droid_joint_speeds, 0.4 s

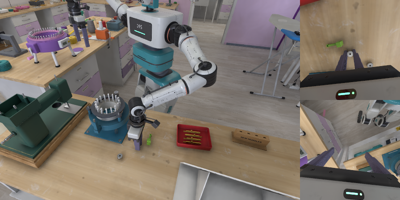R joints -16 126 25 114 -56 81 -146, 375 -333 303, 0 0 -100, 0 100 0, 128. L joints 74 60 -94 85 83 -72 -28, 479 389 15, 0 0 -100, 82 57 0, 22. Torso joints 374. Base. Camera 744 759 685, -52 -57 -64, -75 66 2

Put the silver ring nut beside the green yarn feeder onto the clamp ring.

[0.00, -0.01, -0.01, 0.01, -0.01, -0.01, 0.00, 0.00, 0.14, 0.06, -0.01, 0.10, 0.05, -0.12, 0.02, 1.00, 0.004, 0.000, 0.000, 0.000]
